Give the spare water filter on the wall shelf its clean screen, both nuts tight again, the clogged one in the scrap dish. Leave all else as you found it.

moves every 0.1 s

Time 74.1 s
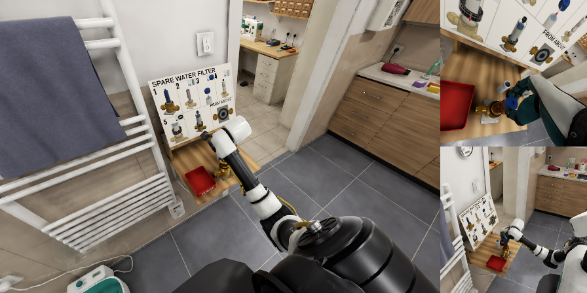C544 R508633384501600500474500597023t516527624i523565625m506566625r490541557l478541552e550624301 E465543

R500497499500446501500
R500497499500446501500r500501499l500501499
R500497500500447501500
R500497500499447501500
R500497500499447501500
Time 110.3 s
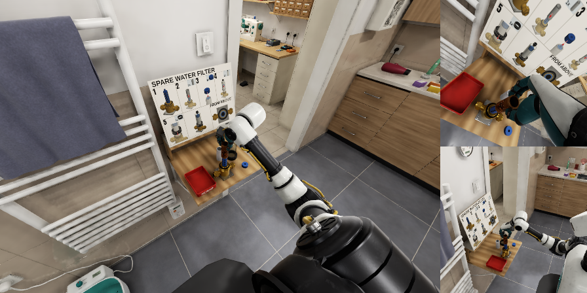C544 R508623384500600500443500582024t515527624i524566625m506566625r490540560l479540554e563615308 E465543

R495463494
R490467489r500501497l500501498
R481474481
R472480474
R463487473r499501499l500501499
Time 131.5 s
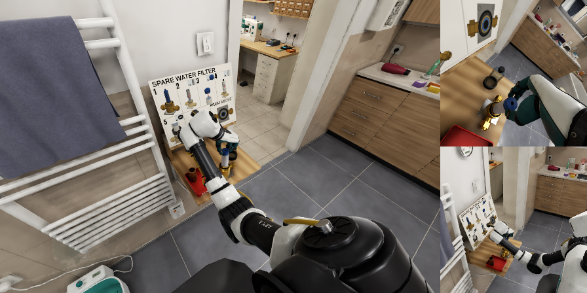C544 R508632384499600500583500555025t515525625i524565626m506565625r490543556l478542551e515620304 E465543

R499499498500490500500t501496500i500504500m500504500
R499500498500473500500t501492500i500512500m500509500r500499502l500499501
R500499498500456500500t500494500i499511499m500509500r500498504l500499504
R501498498500445500500t500497500i500506499m500505500r500496505l501498506
R500497499500440500500r500498506l500500504
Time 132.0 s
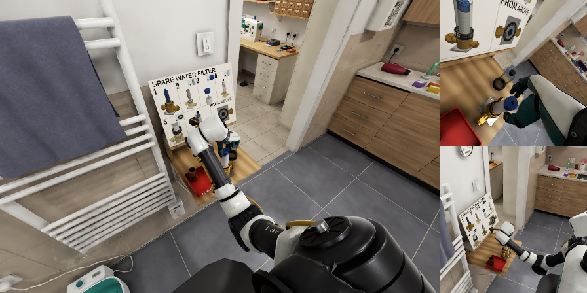C544 R508632384500600499546501589043t515518625i524576625m506575625r490541559l478540554e526625300 E465543

R500497499500441500500t500501500i500498500r500500504l500500502
R499497499500443501500i500499500r500501503l500500502
R499498498500445501500r500500502
R498498498500445501500r500500502
R499498498500445501500r500500502l500500501
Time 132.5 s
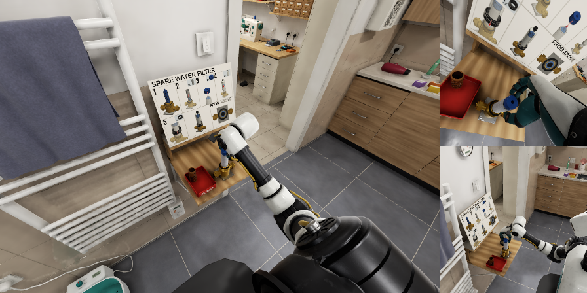C544 R508632384501600499451501587041t515519625i524575625m506575625r490540565l478540558e558620304 E465543

R499497499500446502500l500500501
R499497499499447502500t500504500i500497500m501497500l501499502
R499497500499446501500t500506500i500495500m501495500
R499497500500446501500m500495500
R499497500500446501500t500505500i500495500m500495500
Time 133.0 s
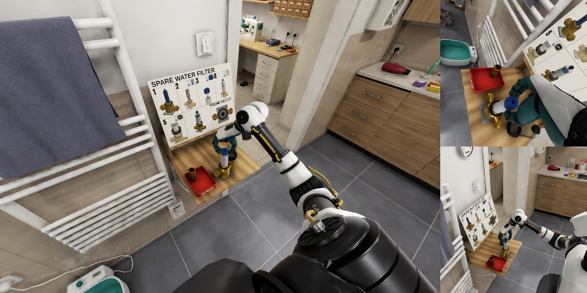C544 R508632384501600500401501513032t515523625i524571625m507570625r490540566l479539560e564607315 E465543

R499497499500448501500t500505500i500495500m500495500
R499497499499458501500t500505500m500495500
R499498498499475500500t499501500i500495500m499500500
R500498498500495500500t499502499i500499500m500499500
R500498498501513500500t499507498i499498499m500498499r500500499l500500499
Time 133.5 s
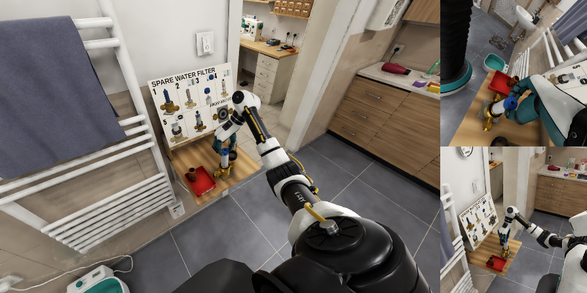C544 R508632383500600500409500458027t516525625i524566626m506567625r490540566l479539560e550603324 E465543

R501498499500531499500t500513497i499497499m500495498r500500497l500500497
R500498499500545499500t501511497
R500498499500553500500t502509498r500500497l501500497
R499498498501555501500t502509498i499495499r500500497l501501497
R499498499501556500500t502511497i499494498m500494498r500500497
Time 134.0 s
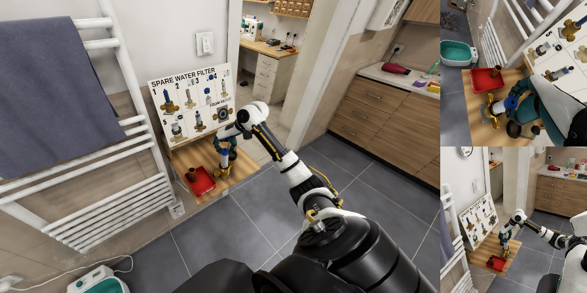C544 R508632384501600499405501530024t515527624i524567625m506567625r490540562l479539556e567608313 E465543

R499498499501556500500r500500497l500500498
R499498499500556500500r500500497l500500498
R499498499500556500500t501512497l500500498
R499498499500556500500r500501497l500501498
R499498499500555499500
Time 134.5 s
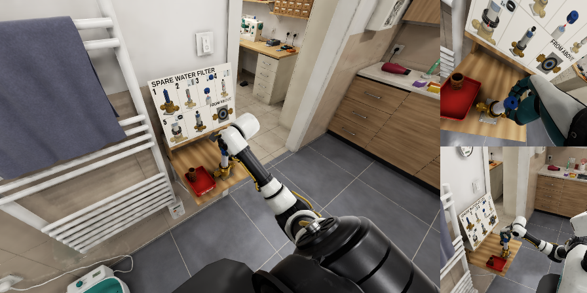C544 R508632384499600499470500595024t516527624i524566625m506566625r491540558l479540552e553623302 E465543

R499498499500555499500
R499498499500557499500r499501499l500501499
R500498499499558499500
R500498499499556498500
R499498499499552498500t501510498i499496499m500496499r500501499
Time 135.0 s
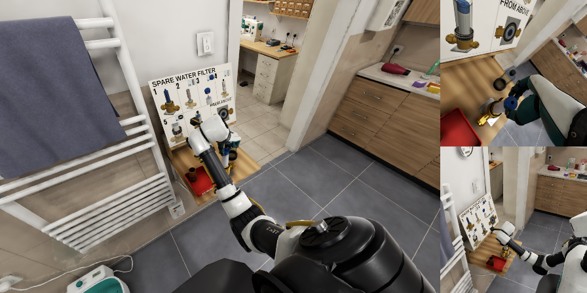C544 R508632384498600500561501579024t516527624i524566625m506566625r490542556l478541551e522624301 E465543

R499498499500537499500t500504499i500499500m500499500r500501500
R500498499500520499500t500499500i500501500m500501500r500499500
R500498498499499500500t501497500i500503500m500503500r500499500
R500498498499482500500t501496500i500506500m500505500
R500498498499464500500t501493500i500508500m500507500r500499502l500499501
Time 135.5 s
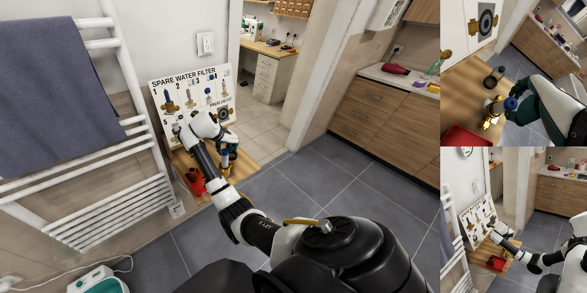C544 R508632384499600500578501562030t516523624i524569625m506569625r490541556l478541551e517622303 E465543

R500498499500450500500t500495500i500505500r500499506l501498505
R499498499500442500500r500499505l500499504
R500498498500441500500l500499503
R499498498500442500500t499500500m500501500r500500502l500500502
R499499498500444501500i500501500r500500502
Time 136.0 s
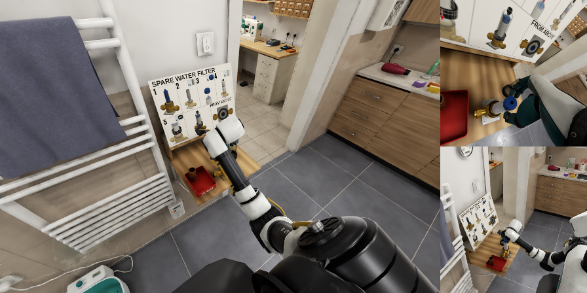C544 R508632384501600499496501600041t516519624i524574625m506574625r490540562l478539556e541626300 E465543

R498499498500445501500r500500502
R499498498500446501500r500500502l500500502
R499497499499446501500r500500502
R500498499499446501500r500500502
R499498500499446502500t500505500i500496500m500495500l501500502
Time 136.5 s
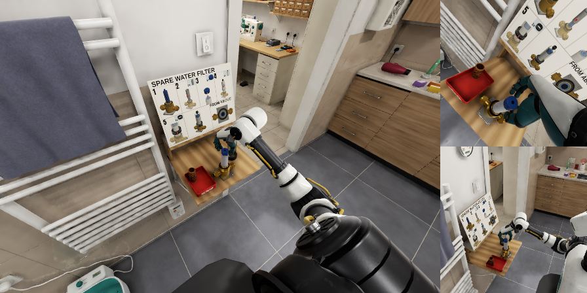C544 R508632384502600500417502556041t515519624i524575625m506575625r490540565l478540558e568612309 E465543

R499498500499447502500
R499498499499447501500t500505500m500495500
R499498499500448501500t500505500i500496500m500495500
R499497499500452501500t500504500m500495500
R499497498500466500500t500504500i500496501m500495500
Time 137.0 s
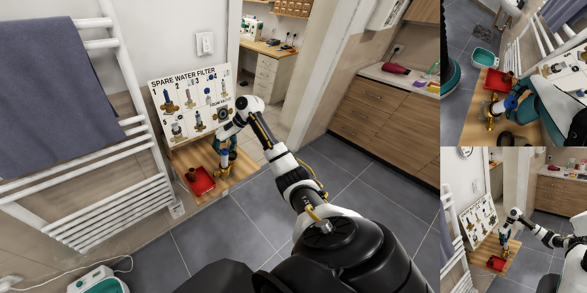C544 R508632384500600500405500470028t515525625i524569625m506568626r490540566l479539560e554605322 E465543

R499497498499482500500t500499500i500496501m500500499
R500498498500493500500i500496500
R500498498500498500500t500502500i500498500m500499500
Rt500508499i500497499m500496500l500500499
Rt500512497i499496498m500495499r500500497l500500497
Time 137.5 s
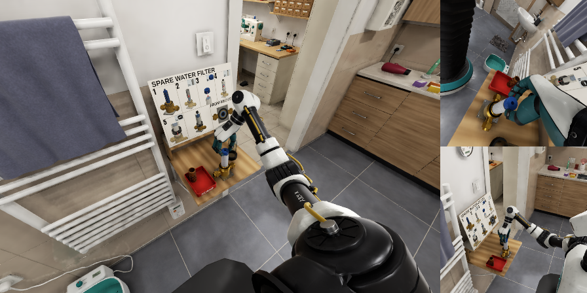C544 R508632384500600500411500455027t515525625i524567626m506566625r490540566l479539560e549603324 E465543

Rt501510498i499496499
R500498499500507499500i499496499r500500497
R500498499500517499500t501509498m500496499r500500497l501500498
R500498499500531500500i499495499l501501498
R500498499500545500500r500500497l501501498
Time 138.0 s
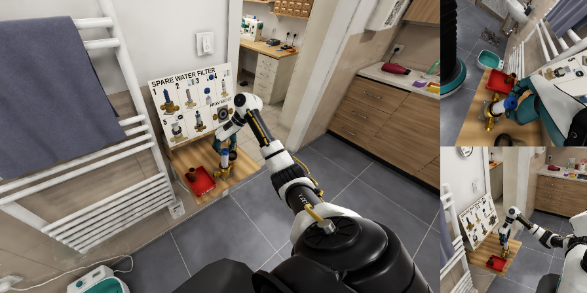C544 R508632384501600500405501469025t515526625i524567626m506566625r490540562l479540556e555605321 E465543

R500498499501553500500r500500497l500500498
R500498498501555500500t501510497i499494498m500495498l500500498
R500499498501556500500t501512497i499493498m500494498r500501498l500500498
R499499499500557500500m500493498r500501498l500501498
R499498499500557500500
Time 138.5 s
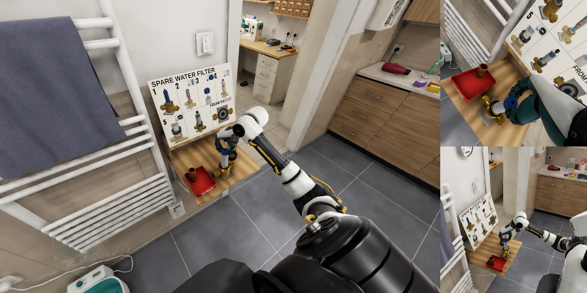C544 R508632384500600499423501564025t515527624i524567625m506566625r490540558l479541553e567613308 E465543

R499498499500555500500r499501499
R500498499501555499500
R500498499500555499500
R499498499500555499500r500502499l500501499
R499499499499557499500
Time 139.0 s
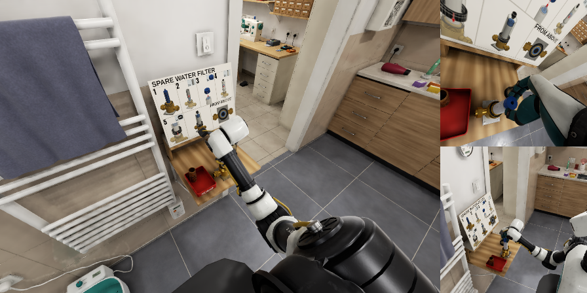C544 R508632384498600500507500600025t516526625i524566625m507565625r490541557l478541552e539626300 E465543

R499499499499558499500
R499498498499557498500
R499498498499552498500t501510498i500496499m499496498
R499498498499537499500t500504499i500499499m500498499
R499498498500520499500t500499500i500501500m500501500
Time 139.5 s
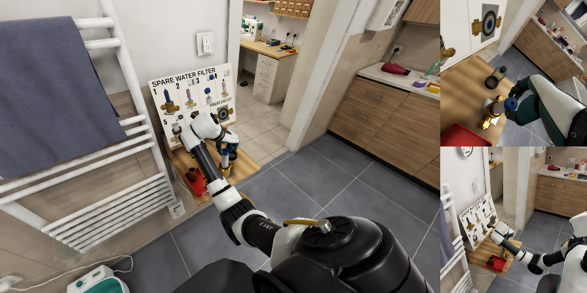C544 R508632384499600500581501558025t515525625i524566625m506565625r490543556l478542551e516621303 E465543

R500498498499500499500t501497500i500503500m501503500
R499498498499483499500t501496500i500505500m500505500
R500498499499464500500t501493500i500508500m500510500r500499502l500500502
R500499499500450500500t500495500m500507500r500498506l501498505
R500498499500442500500t500498500m500504500r500499504l501497505
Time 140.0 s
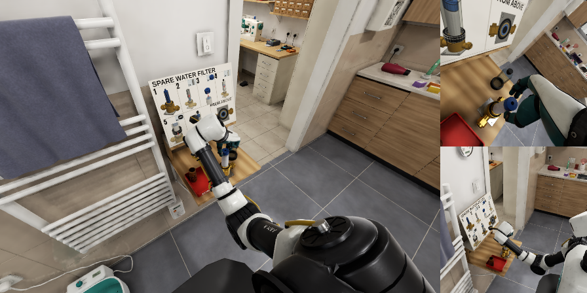C544 R508632384500600499554501584041t516519625i524574625m507574625r490542558l478542553e523625300 E465543

R500498498500440500500i500501500r500499503l501498505
R499498498500441501500r500498503l500500503
R499498498500443501500r500498503l500500502
R499498498500445501500r500499503l500500502
R499498498500445501500
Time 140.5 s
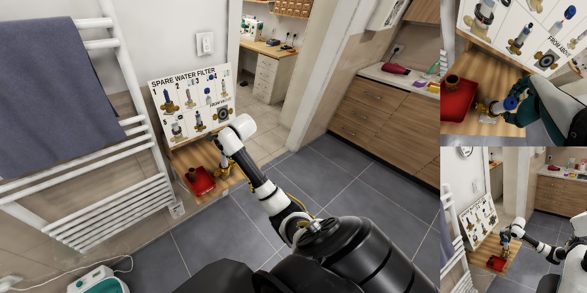C544 R508632384501600499460501592041t515519625i524575625m507575625r490539564l478539558e555622303 E465543

R499498498499445501500
R499498499499447501500r500501501
R499497500500447501500t500506500i500495500m500495500r500501502
R499498500500446501500
R499498499499446501500i500495500m500495500r500500501
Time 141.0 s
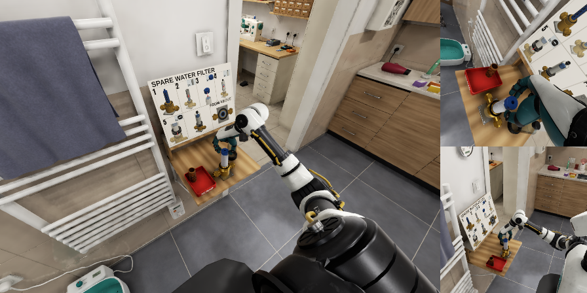C544 R508632384502600500403502522034t516523625i524571625m507571625r490540566l478540559e566608314 E465543

R499498499499448501500t499505500i500495500m500495500
R499497499499452501500t499504500i500496500m500495500
R499497498500466501500t500505500i500495500m500495500
R499497498500484500500t500502499i500499500m500499500
R500497498500505499500t500508498i499499499m500499499r500500498l500500499
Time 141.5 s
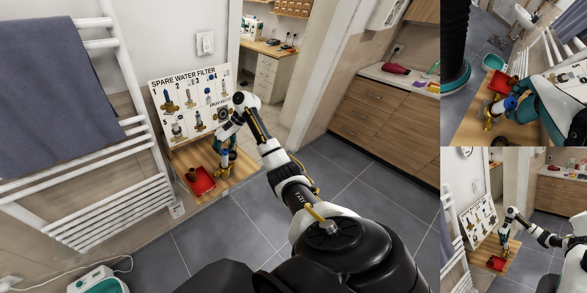C544 R508632384500600500410500457026t515525625i524567626m506566626r490540566l478540559e550604324 E465543

R500498498500521499500t500512497i499497499m500497498r500500497l501500497
R501498498500538500500t501513497i499496499m500496498
R500498499501550500500i499495499m500495498r500500497
R500498498501556500500i499494499r500500497l500500498
R499498498501556500500m499494498l500500498
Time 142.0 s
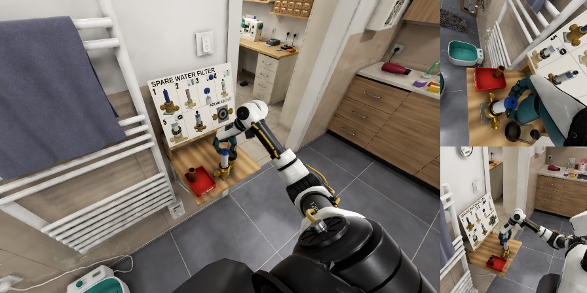C544 R508632384501600499402501521024t515528624i524567625m507567625r490540562l479540556e566608314 E465543

R499498499500556501500r500500497l500500498
R498498499500557501500r500500497l501501498
R499498499501556500500
R499498499501555499500r500501498l500501498
R499498500500555499500
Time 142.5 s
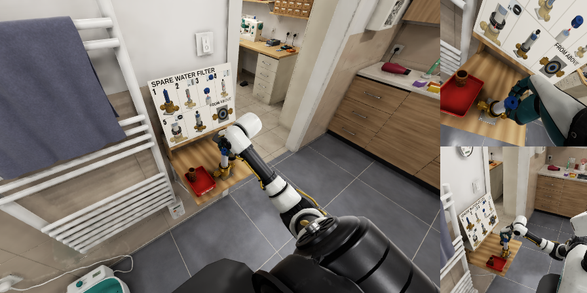C544 R508632384499600499461500592024t515527624i524567625m506566625r491540559l479541553e556622302 E465543

R499498500500556499500
R499498500500558499500r499501499l500501499
R499498499500560498500
R500498499499559498500
R499498499499555498500m500496499r500501499l500500499
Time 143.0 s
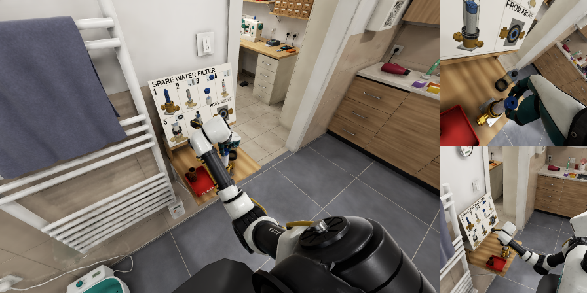C544 R508633384498600500556501583024t515527624i523566625m506566625r490541557l478542552e523625300 E465543

R500498499499543499500t501506499i500498500m500498500
R500497499500527499500t501500500i500501500m500500501r500500501l500500501
R500498499500507499500t501498500i500502500m500502500r500499501l500500501
R499498498499489499500t501496500i500505500m500504500
R499498498499471500500t501493500i500508500m500509499r500500502l500500501
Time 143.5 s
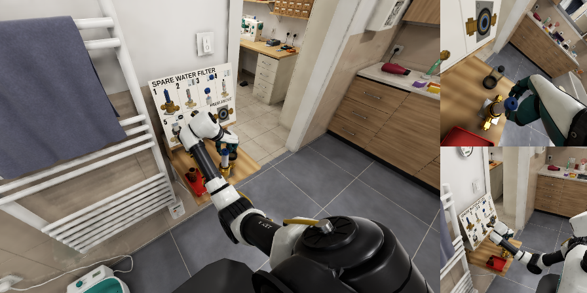C544 R508632384499600500581500559029t514524625i524568625m506568625r490541558l478542552e516621303 E465543

R500498498500455500500m500507500r500500502
R501499498500445500500t500496500r500499506l501497504
R500498498500441500500t500499500l501499503
R499498499500441500500r500500504l501497504
R499498499500443500500t500501500m501500500r500500502l501499503
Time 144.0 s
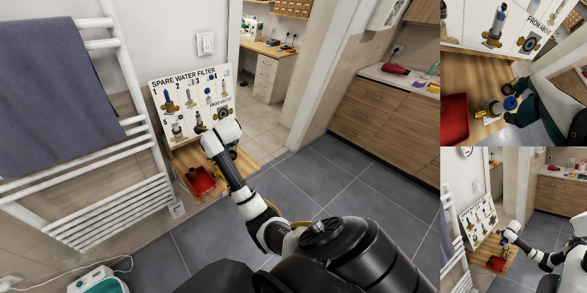C544 R508632384500600499505501600042t515518625i524575625m506575625r490540564l479540556e538626300 E465543

R499498498500444501500r500500502
R499498498500445501500r500500502l500500502
R499498498500446501500
R499498499499446501500
R500498499499446501500t500506500i500495500m500495500
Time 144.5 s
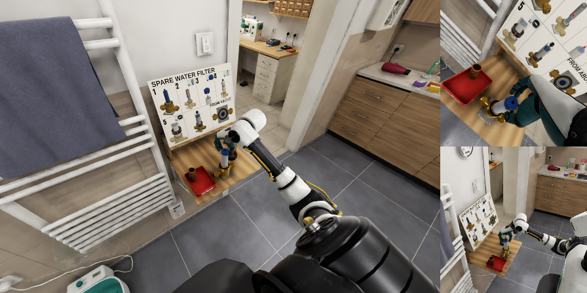C544 R507633384502600500421501562041t515519625i524575625m507575625r490540566l479539559e567613308 E465543

R500498500499447501500
R500498500499446501500t500506500i500495500m500495500
R499498500499447501500t500505500i500495500m500495500
R499498499500449501500t500505500i500495500m500495500
R499497498500461501500t500505500i500494500m500495500
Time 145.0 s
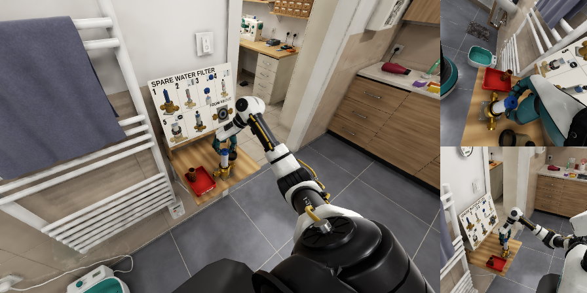C544 R508633384501600500403501476026t515526625i524568626m507568626r490540566l479539559e555605321 E465543

R499497498500476500500t500503499i500498499m500499499
R500498498500489500500t500508498i500498499m500498499r500500499l500501499
R500498498t501513496i499496498m499496498r500500497l501501498
Rt501513496l501501497
Rt501513497i499494499m500494498r500500497
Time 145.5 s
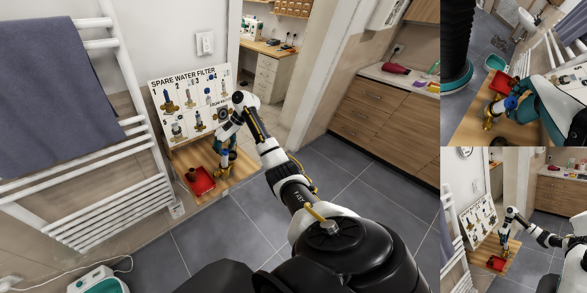C544 R508633384500600500411500454024t515527624i524567625m506567625r490540564l479540557e549603324 E465543

Rr500500497l500500498
R499497498500503499500r500500497l500500498
R499497498500513499500r500500497l500500498
R500497498500525500500
R500498499500540500500r500501497l500501498
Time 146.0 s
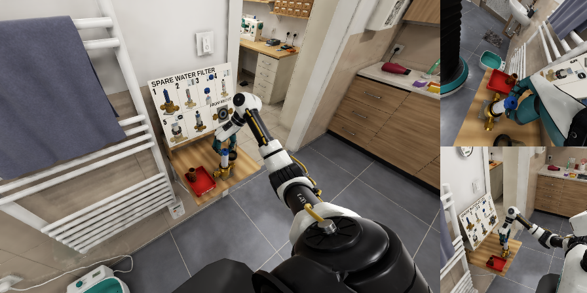C544 R508633383501600500404501470024t515527625i524566625m507566625r490540560l479540554e554605322 E465543

R500498499500551500500
R500498498501556500500
R499498498501556500500r500501498l500501498
R499498499501555500500
R498498499500556500500
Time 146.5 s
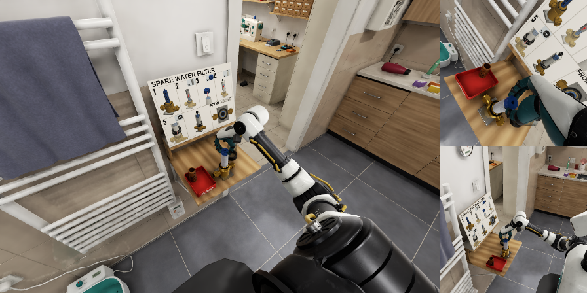C544 R508633384501600499413501549024t514527625i524566626m507567625r490541557l478541552e568612309 E465543

R499498499501557500500r499501499
R499498499501556500500
R499498500500556499500
R499498500499556499500
R499498499499558499500
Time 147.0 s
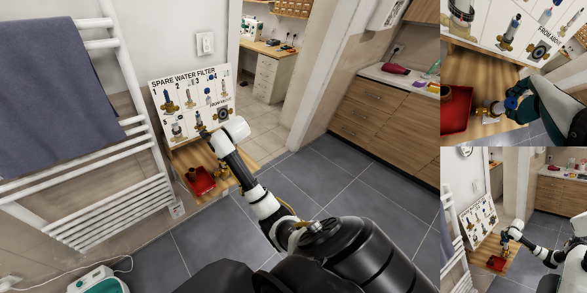C544 R508633384498600499500501600024t514527625i524566626m507566625r490542556l478542551e541626300 E465543

R499498499500560499500
R499498499500557498500
R499498499499554498500t503512497r500501500
R499498499499542499500t502506498i500498499m500498499
R499497499499526499500t501500500i500501500m500501500r500499500
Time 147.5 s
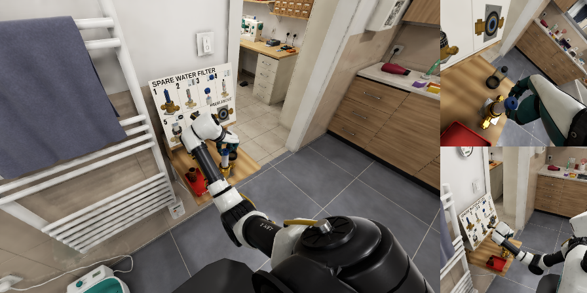C544 R508633384499600501580501560025t514527625i524566625m507566625r490543556l478542551e517622303 E465543

R500497499499505499500t500498500i500503500m500502500r500499500
R499497498499488499500t501496500i500505500m500504500
R500498498499469500500t501492500i500508500m500509500r500499502l500499502
R500499498500453500500m500507500r500499504l500499503
R500499498500444500500t500496500m500504500l501498506
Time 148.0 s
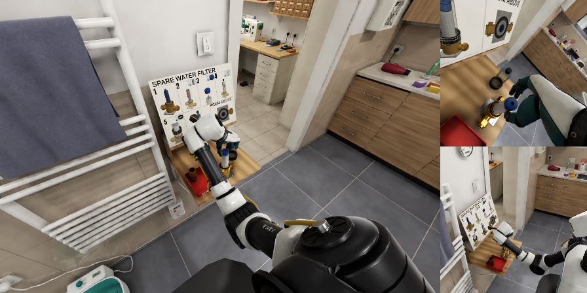C544 R508632384499600500559501581040t515519625i524574625m507574625r490541558l478541552e522624301 E465543

R500499498500441500500r500499506l500500504
R499498499500441500500t500501500l500500502
R499498499500443500500r500500504l500500502
R499498498500445500500r500500502
R499498498500445501500r500500502
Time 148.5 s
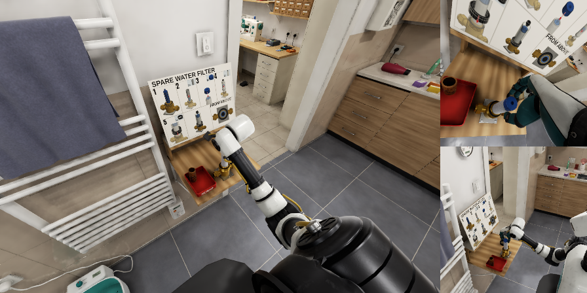C544 R508632384501600500474501597042t515518625i524575625m507575625r490540564l478540557e553623302 E465543

R499499498499446501500l501500502
R500498498499446501500r500500501
R500498499499447501500t500506500i500495500m500495500l501499502
R500498500499447501500
R499498500499447501500t500506500i500495500m500495500
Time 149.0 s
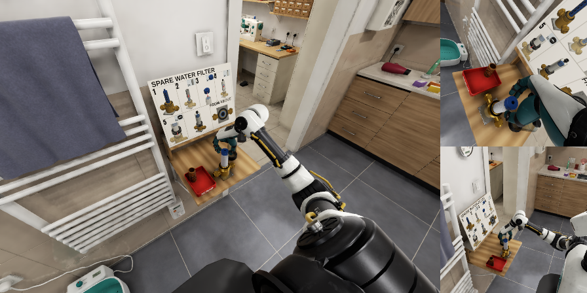C544 R508633384502600500404502528034t515523625i524571625m507572625r490540566l479539560e567609313 E465543

R499498500499447501500t500505500i500495500m500495500
R499498499499449501500t500505500i500495500m500495500
R499497498500461501500t500506500i500495500m500495500
R499497498500478500500t500503499i500499500m500499500
R500498498500499499500t500509498i499498499m500499499r500500499l500501498
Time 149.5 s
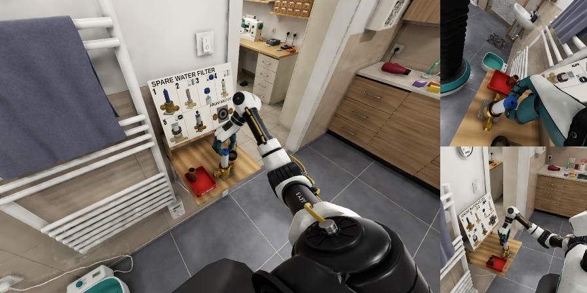C544 R508632384500600500409500459026t515525625i524567626m507567626r490540566l479539560e550604324 E465543

R500498498500516499500t501513496i499496498m500497498r500500497l500500497
R500498498500534500500t501514496i499495498m500495498l501500497
R500498498500548500500i499494498m499494498r500500497l501500497
R499498498500555500500i499494499r500500497
R499498498501556500500l500500498
